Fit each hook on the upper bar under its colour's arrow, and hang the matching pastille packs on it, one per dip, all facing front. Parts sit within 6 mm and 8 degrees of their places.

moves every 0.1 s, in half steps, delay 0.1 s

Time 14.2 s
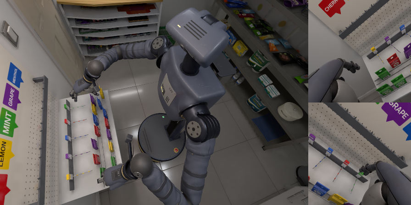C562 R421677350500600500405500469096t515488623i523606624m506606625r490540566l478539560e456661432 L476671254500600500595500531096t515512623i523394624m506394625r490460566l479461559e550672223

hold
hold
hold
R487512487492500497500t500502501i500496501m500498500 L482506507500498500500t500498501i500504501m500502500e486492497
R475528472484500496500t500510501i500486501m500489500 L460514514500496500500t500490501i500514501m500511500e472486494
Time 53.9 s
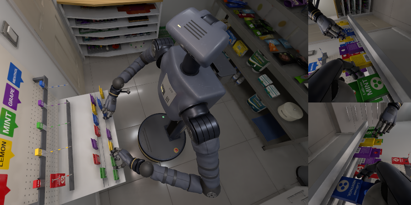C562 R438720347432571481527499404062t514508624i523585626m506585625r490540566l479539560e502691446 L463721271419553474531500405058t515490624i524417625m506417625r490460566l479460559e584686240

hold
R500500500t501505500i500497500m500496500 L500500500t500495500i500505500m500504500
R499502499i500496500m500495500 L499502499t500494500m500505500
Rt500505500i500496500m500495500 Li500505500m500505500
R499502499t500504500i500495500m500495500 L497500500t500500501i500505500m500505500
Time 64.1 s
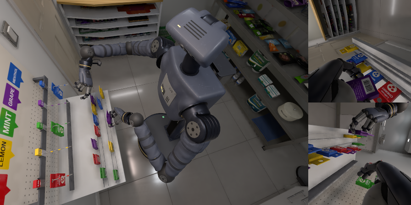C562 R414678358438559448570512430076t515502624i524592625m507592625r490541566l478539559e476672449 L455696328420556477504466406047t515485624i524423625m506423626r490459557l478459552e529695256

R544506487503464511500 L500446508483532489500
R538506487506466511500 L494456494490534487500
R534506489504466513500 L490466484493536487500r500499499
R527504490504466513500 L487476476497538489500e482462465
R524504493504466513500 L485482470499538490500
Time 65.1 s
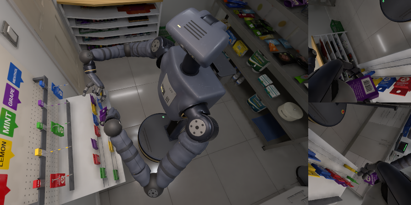C562 R430681350466553422592536484076t515502624i524592625m507592625r490541566l478539559e471673443 L450686319427565523443461428047t515485624i524423625m506423626r490458556l478458551e516676241

R543502458504466513500 L493510479500538503500
R548502449504466513500 L494514477500538506500
R551502444506466511500 L494516480500538508500
R555502439506466511500 L496520482501536510500
R555500436506468511500 L496520484501536510500
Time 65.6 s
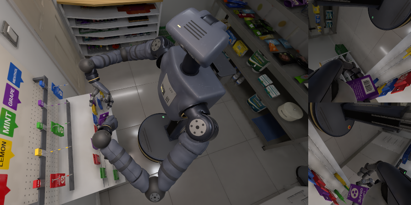C562 R444681336485553417588546514076t515502624i524592625m507592625r490541566l478539559e465675431 L449689315436561547424458451047t515485624i524423625m506423626r490458556l478458551e518674239

R547500445504476510500 L497522486500534511500
R534500460503484506500 L499520487500532511500
R520498480501490501500 L500518492500526508500
L500514494499520507500
L499508499499512504500
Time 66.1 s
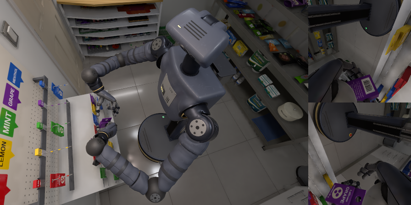C562 R452681327495555417582550528076t515502624i524592625m507592625r490541566l478539559e461675422 L448694312445555563418451472047t515485624i524423625m506423626r490458556l478458551e518674239

hold
hold
hold
R499506487499498501500t500506500i500495500m500495500
R496514476499496501500
R496520465499496501500t499506500i500495500m500495500
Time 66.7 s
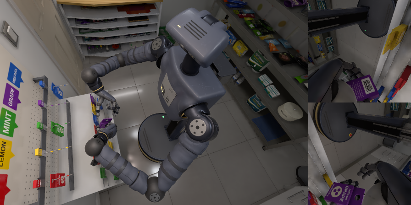C562 R452682325495554416582550528070t516505624i524589625m507589625r490541566l478539559e461676420 L448694313446555564417450474047t515485624i524423625m506423626r490458556l478458551e517674239

R496520462499496501500t499505500i500495500m500495500
R497518466t500505500i500495500m500495500
R499514476499498501500t500505500i500495500m500495500
R500508486t500504500i500495500m500495500
Rt500504500i500495500m500495500
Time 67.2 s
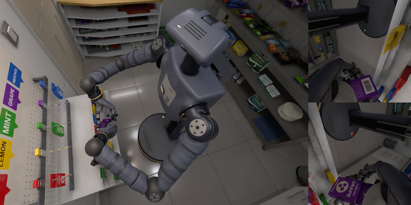C562 R451687317497553415580551530053t515513624i524581625m507581625r490541566l478539559e460677414 L448694312446555564417450474047t515485624i524423625m506423626r490458556l478458551e517674239

Rt500504500i500495500m500495500
Rt500504500i499500500m500498500
Rt500503500i499499500
Rt501507500i499496500m500497499r500500498l501500498
Rt501511498i500494499m500494498r500500497 Lt500491499i499504500m500505499
Rl501500497 Lt500497500i500501500m500502500
Rt500512498i500493499m499493498r500500497 L500498500t500501500i500499500m500499500
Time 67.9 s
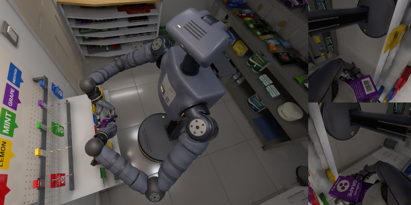C562 R451687317497553415580551530048t515515624i524578625m507578625r490541563l479539557e460677414 L448694313446555564417450474049t515486624i524422625m506423626r490458556l478458551e517674239

R500498500m499494499r500500497l501500498 Lt500502500i500498500m500498500
R500496500l501500498 L501496499t500503500i500497500m500496500
Rm500494499r500500497l500500498 Lt500504500i500496500m500496500
R500496503 L503500494t500505500i500494500m500493500r500500503l500501503
R494490514500502500500r500501497l500500498 L507502479501500501500t500503500m500495500r500501503
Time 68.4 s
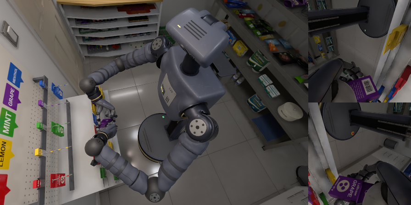C562 R451686317497553415581551530048t515515624i524578625m506578625r490540559l479539554e460677414 L449694312446555564417450474061t515492624i524416625m506416626r490458557l478459552e517674238

R486484528500506497500 L514504463503498503500r500502507l501502506
R477486531499516493500 L523512460507488504500r500500504l501501503
R473490527496526490500r500501498l500501499 L528520463510478507500r500500503
R472492523493530487500 L531528472513472510500t500499500r500500502l500500502
R470494518494532486500 L530530479516468510500
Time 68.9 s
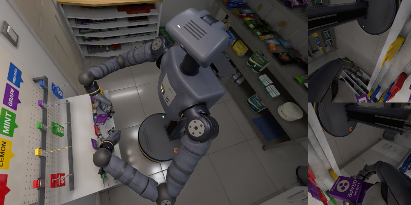C562 R444683324485551416589545512048t515515624i524578625m506578625r490542556l478540552e462677421 L455699302433546558426448456062t515492624i524415625m506414626r490459563l479461557e533677232

R469498517494534486500r499501499l500501499 L528532486517466511500r499500502
R469498514494534486500 L528534489517466511500r500500502l500500502
R472498511494534486500 L528534492517466511500
R473496510494534486500 L525530492516466510500
R472496508494534486500 L524528493516466510500
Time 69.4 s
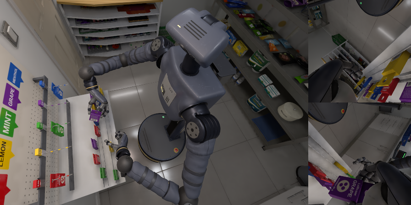C562 R436682327468551420593533484048t515515624i524578625m506578625r489543556l478541551e466679427 L460706299415532542447451431062t515492624i524415625m506414626r490459566l478461559e558681230

R473496507497534486500 L523528494516466507500
R473494504497534486500 L520524494516466504500
R473494501497534486500 L517518494514464503500e559512523
R473494499500534486500 L514514492511464500500e554518531
R475492497500534486500 L511510494511464494500
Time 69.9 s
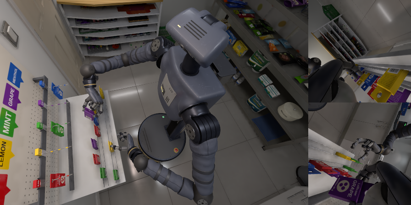C562 R428681329452555432587520455048t515515624i524578625m506578625r489543556l478541551e468680429 L465711296405525516475460412062t515492624i524415625m506414626r490459566l478461559e575684235

R476492499499534487500 L506504494510464490500
R476492501499534487500 L503498494509464489500
R475492506499534487500 L500492492509466486500
R473490510499534487500 L499488487509468480500
R475490514499534487500 L499486476510470479500e500534554
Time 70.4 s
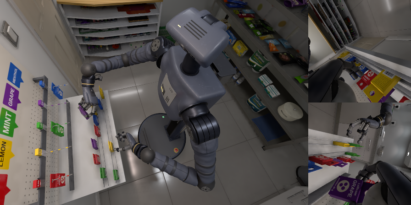C562 R420680330440561449570510429048t515515624i524578625m506578625r489543556l478541551e469681428 L466711293408537488499469405062t515492624i524415625m506414626r490459566l478461559e581693249

R473490516500536489500 L503486466513470479500e501522538
R473490518500536489500 L509488452516472479500e504506513
R475490520499536490500 L513488439520476480500e509492489
R476490521499534490500 L521490425523478480500e518476470
R477492523499530490500 L526492415524480482500e527464459
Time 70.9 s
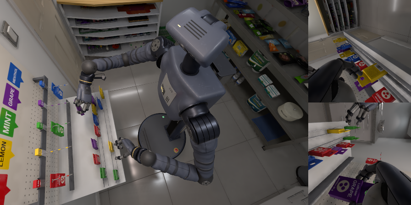C562 R412677337433568471542502409048t515515624i524578625m506578625r489543556l478541551e469681429 L470708276423558475519485403062t515492624i524415625m506414626r490459566l478461559e583694250

R480492520499524493500 L528496407525484483500e533456456
R486494514500520494500 L528496407524486484500e533454459
R493496507 L524496422520488489500e527462470
L519498442514492492500e518474482
L510500470507496496500
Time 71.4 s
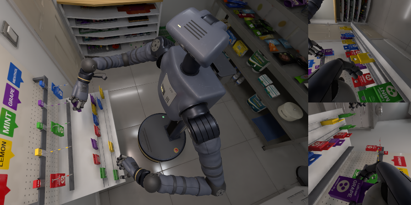C562 R410676339433571478531500405048t515515624i524578625m506578625r489543556l478541551e468680429 L476708257432570480528500404062t515492624i524415625m506414626r490459566l478461559e591683241

hold
L500500500
hold
R499500499 L499502499
R493506499 L489518497500498500500
R486510494499500501500 L477534494
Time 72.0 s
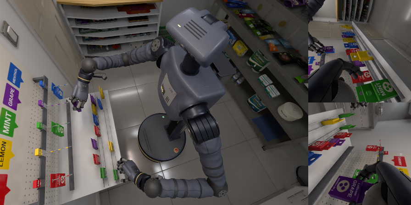C562 R409676339433571478531501405048t515515624i524578625m506578625r489543556l478541551e468680428 L476708256432571480529500404062t515492624i524415625m506414626r490459566l478461559e590684241

R479510493 L472544491500498500500
R475504491 L470546490
R466498489 L475540491500498500500
R455496486 L480530494
R446496483 L489516497
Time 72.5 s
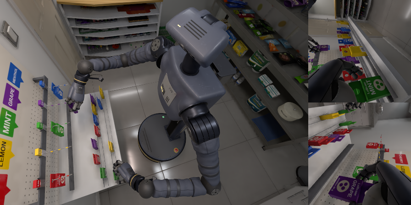C562 R402678337432570478531500405048t515515624i524578625m506578625r489543556l478541551e465679424 L469719254433571478531500405062t515492624i524415625m506414626r490459566l478461559e584688243

R443498483
R443498483
R448498482
R462502487
R479508493
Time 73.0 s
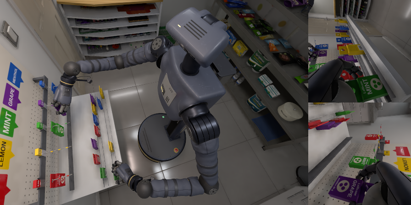C562 R387678332433570478532500405048t515515624i524578625m506578625r489543556l478541551e459675416 L468720253433571478531500405062t515492624i524415625m506414626r490459566l478461559e584688243

R490508499
hold
hold
hold
Rt501506500i500497500m500497500 Lt500495500i500505500m500505500
R500502500t500499500i500499500m500499500 L499500499
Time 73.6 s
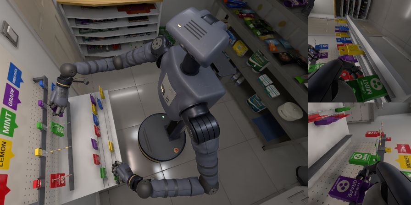C562 R386679332432570478532500405048t515515624i524578625m506578625r489543556l478541551e459675415 L468720253433571478531500405062t515492624i524415625m506414626r490459566l478461559e584688243

Rt500499500i500501500m500501500 L499502499t500495500i500505500m500505500
R500504500t500498500i500503500m500503500 Lt500496500i500505500m500506500
R501502501t500497500i500504500m500504500 Lt500496500i500505500m500506500
Rt500495500i500506500m500506500r500499502l500500501 L497498500t500501500i500501500m500501499
R506498503r501497503l501497503 L496482501t501495500i500501500m500501499
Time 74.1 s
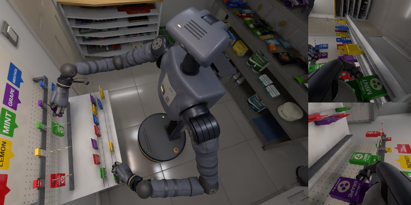C562 R386679332432570478532500405055t515511624i524581625m507581625r489543556l478541551e459675415 L468721253433571478531500405049t515487624i524422626m506422626r490459566l478461559e583688243

R511498503r500498506l501498505 L493462507t501490499i499503500m500503499r500500497l501500498
R525494509r500499504l501499503 L479444527t501487498i499505499m500505499
R541490516499500499500r500500503l501500502 L463438548t500489499l501500497e449518500
R559484528499498496500r500500502l501499502 L450440566t500489499i500507499m500507499r499500497e429528511
R571482540497494494500r500500502l500500502 L442446575l500500498e415530517
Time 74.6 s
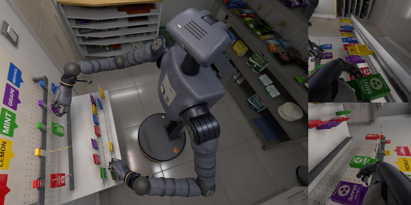C562 R394677335433571477532499405062t515508624i524585625m507585625r490540562l479538556e462677421 L461708262433571478531500405048t515485624i524422625m507422625r490459562l479461556e574691242

R576490551497490494500r500500502l500500502 L438450579r500500497l500500498e405528521
R575504558496490493500r500500502e547514567 L439454580501502501500t500488499r500499497l500499498e401526528
R568522565497492494500r500500502l501500502e561516572 L439454580e401520534
R562538571497492497500r500500502 L438454579r500499497l500499498e398514539
R558552569l500501501 L438454579e397506544
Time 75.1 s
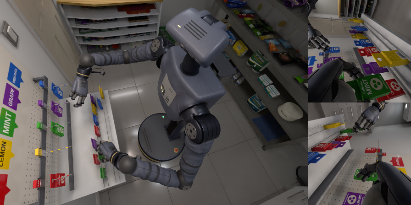C562 R413680351438572470539495408062t515508624i524585625m507585625r490540565l479538559e476680440 L444695283433571479530500405047t515485625i524423625m507423625r490458558l478459553e547697250

R555562564 L436456578e398498545
R554568557501498501500 L436454575r500499499l500499498e401490548
R555572550 L436454572e404484551
R555574538503502503500 L436454572e408470532
R551572531504502504500 L440454568500502500500e412450505
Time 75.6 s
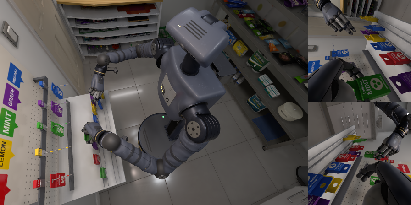C562 R427696364438572469540496409062t515508624i524585625m507585625r490540566l479539560e499681456 L428684301433571479530500405047t515485625i524423625m507423625r490458556l478458551e520693262

R541560521504502504500 L452462554e431448490
R530544513504502504500 L466474537e452458489
R516522504 L483488517e477478491
R504506501
hold
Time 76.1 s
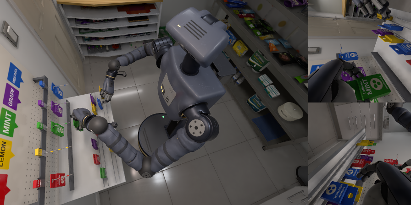C562 R434708369435570472539500408062t515508624i524585625m507585625r490540566l479539560e508681459 L419677312433571479530500404047t515485625i524423625m507423625r490457556l478458551e509684260

L500500500
R499502499
R489518494 L492500497500498503500
R476534490 L482500496499498504500
R469544489 L472502491497498503500
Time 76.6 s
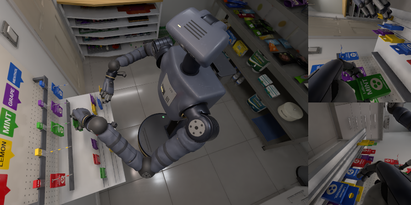C562 R433710368435571472539500408062t515508624i524585625m507585625r490540566l479539560e507683457 L417677311432570478530500405047t515485625i524423625m507423625r490457556l478458551e509684261

R469546489 L465500490e482478490
R475540489 L459498487e477468480
R483528491 L456498484e477470486
R492514494 L458498486
L462498487
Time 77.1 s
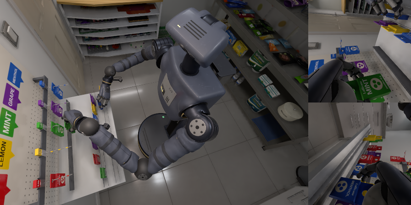C562 R426720365435571472539500408062t515508624i524585625m507585625r490540566l479539560e504687452 L406677308432569477531499405047t515485625i524423625m507423625r490457556l478458551e503678258

L473504493
L484510496e497490494
L494508497e500492492
R500500500
hold
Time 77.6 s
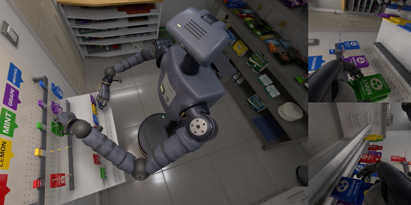C562 R426720365435571472539500408062t515508624i524585625m507585625r490540566l479539560e504687452 L402679306431569477531499405047t515485625i524423625m507423625r490457556l478458551e502676258

hold
Rt500505500i500496500m500496500 L501500501t501490499i499504500m500504499
R500500500t500506500i500495500m500495500 L501502501t500497500i500501500m500501500
R499502499i500495500m500495500 Lt500501500i500499500m500499500
Rt500505500i500495500m500495500 L500502500t500502500i500498500m500498500
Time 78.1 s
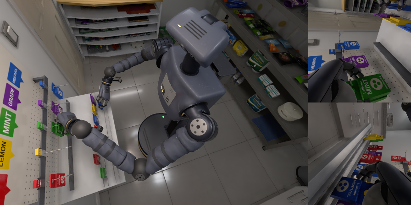C562 R426720365435571472539500408054t515512624i524581625m506581625r490540566l479539560e504687452 L402679307431569477531499405049t515486625i524422625m507422626r490457556l478458551e502676258

R499502499t500504500i500495500m500495500 Lt500503500i500497500m500497500
R499498499t500499500i500499500m500495500 L503500500t500504500i500496500m500496500
R499478499t501503500i499499500m500499499 L507498501t500505500i500495500m500494500r500501502l500502504
R500452497501502499500t501509499i499497500m500498499r500500498l500500498 L511498503i500496500r500502506l500501503
R503424492501506499500t501514499i499495500m500496499r500500497l501500497e482492504 L525494509t500502500r500500505l501502506
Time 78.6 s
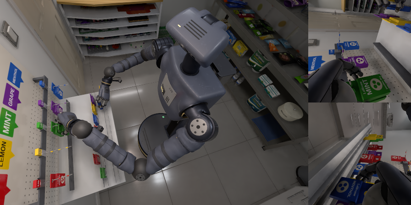C562 R425716365435571473538500408049t515514624i523578625m507578625r490540566l478539559e503686452 L403679307432569477531499405061t515492625i524416625m507415626r490459559l478460553e503676258

R503404486501508499500t500512499i500495499r500500497e473492499 L544490513r500501503
R490396490501508499500t500512499i500492499m500493499r500500497l501501497e458488494 L566490521r500500502l500500503
R473398499501506499500r500500497 L583500527500500503500r500500502l500500502
R450408510500506500500r500500497l500500498 L586526533497500506500r500500502
R435420517i499494499r500500497l500500498 L581550530497500508500r500500502
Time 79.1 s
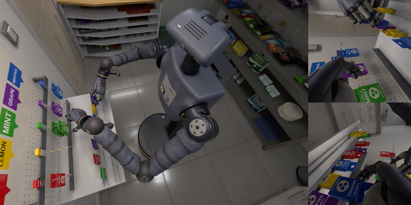C562 R422693363434572478533501406048t515515625i524577625m507577625r490540561l479540555e491682451 L418678312430568477531500405063t515492625i524415625m507414626r490459563l478461558e511683255

R422434518499502501500 L571574523496500513500l501500501
R418446517499504501500r500501497l500501498 L561588513496500516500r500500502
R432464511 L555594507494502517500r500501501l500500501
R452478506 L551590506496502516500
R475490503r500501499l500501499 L542572506496502513500t500499500
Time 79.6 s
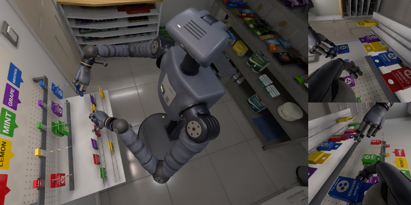C562 R403678367433571479530500405048t515515625i524577625m507577625r490541557l478541552e477676446 L435699317422557475530500405063t515492625i524415625m507414626r490460566l479461560e535696254

L530550504497502508500
L514526503
Rr499501499l500500499
hold
L500500500500500500500
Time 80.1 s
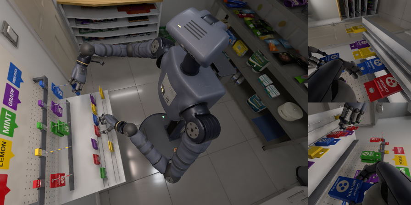C562 R401678368433571479530500405048t515515625i524577625m507577625r490542556l478542551e476676446 L440708318419553475529500404062t515492625i524415625m507414626r490460566l479461560e542698255

hold
R499500499 L499502499
R484500496 L487518496
R469500491 L477536491
R458500489 L472546491
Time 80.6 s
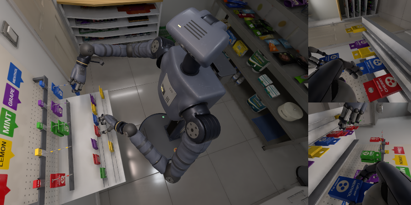C562 R399678367433571479530500405048t515515625i524577625m507577625r490542556l478542551e474675444 L439710317419553475529500404062t515492625i524415625m507414626r490460566l479461560e542699255

R452498486 L470546490
R448496484 L475540491
R449498483 L482528496
R462504487 L490516499
R477510494
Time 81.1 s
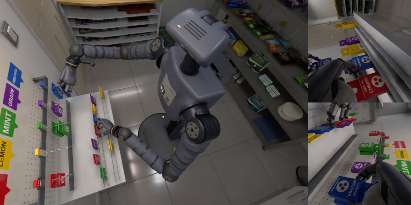C562 R385678363433571479530500405048t515515625i524577625m507577625r490542556l478542551e466674435 L432721315419553475529500404062t515492625i524415625m507414626r490460566l479461560e540699256

R492508500
R500502500
hold
hold
Rt500510499i500496500m499496499r500501500 Lt500497500i500504500m500504500
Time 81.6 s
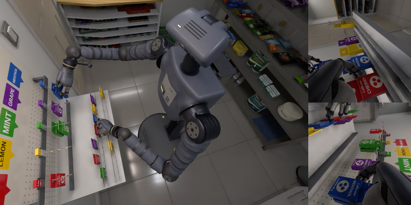C562 R384679363433571479530500405048t515515625i524577625m507577625r490542556l478542551e466674434 L432721315419553475529500404062t515492625i524415625m507414626r490460566l479461560e540699256

R500502500t500503500i500499500m500499500 L499500499i500505500m500505500
Rt500499500i500501500m500501500r500499500 Lt500496500i500505500m500505500
R500504500t500498500i500502500m500502500r500499500 L499502499t500497500i500505500m500505500
Rt500497500i500503500m500503500 L499502499t500496500i500505500m500505500
R503500500t500496500i500504500m500504500 L497498500i500505500m500506500
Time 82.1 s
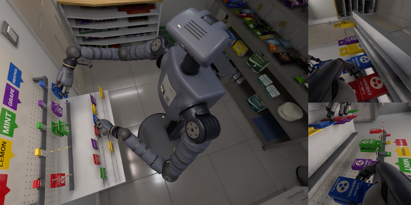C562 R384679363433571479530500405052t514513625i524579625m507579626r490542556l478542551e466674434 L432721315419553475529500404051t515488625i524421626m507421626r490460566l479461560e540698256

R507498501t500495500i500505500m500506500r500500503l501499504 L499478499t500500499i500501500m500501500
R513496504i500504500r500499504l500499503 L503452494499496499500t500495499i499502499m499502499l500500499
R527492510t501499500r500499507l501498505 L507424482494486494500t501490499i499503500m499503499r500500498l501500497e487498507
R544488516l500499503 L510408470492478489500t501487499i499505499m500505498r500500497
R566488527l500500503e541508544 L513406453492476486500t500489499l501499497
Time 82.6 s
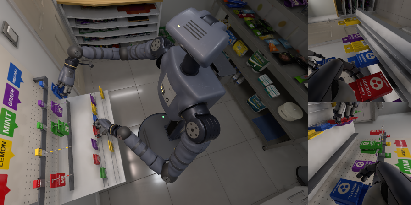C562 R388678364433571479530500405062t515508625i524585625m507585626r490541562l478540555e469674439 L433709312422555469535497406048t515486624i523423625m506423625r490460564l479461558e536697256

R583492538r500500502l500500503 L511414438493480484500t500488499i500507499m500507499r500500497l501500497
R588506551499498499500r500500502l501500502 L509422424497488486500r500500497l500500498
R585524560r500500502 L507430414500496489500r500500497l500500498
R580542561500498500500l501500501e597502567 L506438407503502492500r500500497l500500498
R576556557e603508553 L504444402504506493500
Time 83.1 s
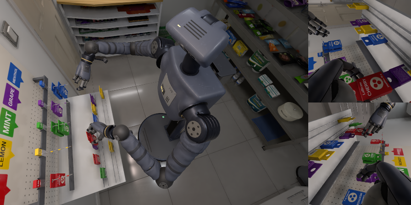C562 R411682378433571478531500405062t515508625i524585625m507586626r490541566l479540559e490675456 L436687290434563459544489411047t515486624i524424625m506424626r491460559l479460554e531688244

R572568550l500499501e605512537 L503452398506510497500r499499498l500499498
R569574541e603516524 L503462395507512501500e550452434
R566578533 L507474394508514509500e568458441
R562578526 L509482398508516514500r500499499l500499499e578462448
R551566517 L507490417506514517500
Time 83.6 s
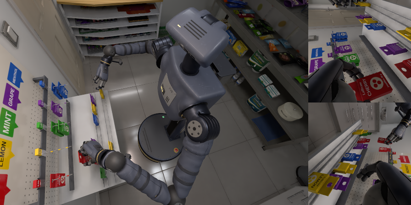C562 R428699388433571478531500405062t515508625i524585625m507586626r490541566l479539560e517680462 L437678266428563470535495406047t515486624i524424625m506424626r490459558l479459552e546675226

R535546510 L506496441504510516500
R516526504 L501502470r500499499
R503510503 L499502490
hold
hold
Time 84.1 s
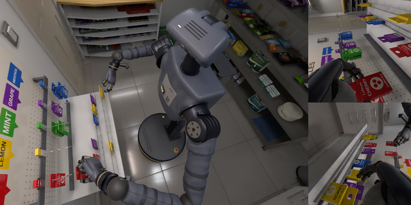C562 R434708390433571478531500405062t515508625i524585625m507586626r490541566l479539560e524681461 L437677255422557476529500404047t515486624i524424625m506424626r490458556l478459551e552672223

R489516497 L487500499
R477534494 L470500496
R467546493 L455500491
R466548491 L449502489
R473540493 L448498484
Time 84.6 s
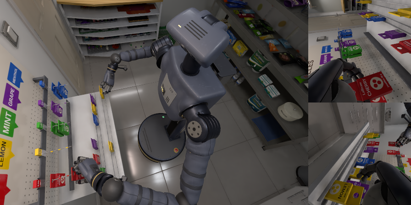C562 R429715389433571478531500405062t515508625i524585625m507586626r490541566l479539560e519684458 L430677254422557476529500404047t515486624i524424625m506424626r490458556l478459551e544673225

R483528494 L452498483
R492514497 L465504487
L480510494
L493508499
hold
